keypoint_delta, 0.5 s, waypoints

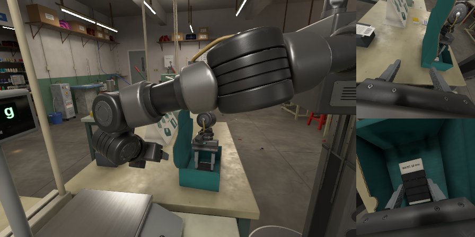R 105 424 676, -7 97 -24, -96 0 27, 59. L -88 269 500, 24 57 78, 96 -1 -29, 76. Base. Camera 454, -1 28 96, 100 3 0

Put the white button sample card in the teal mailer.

R501478501516499495484499505 L500500500500500500500500500 B500500500
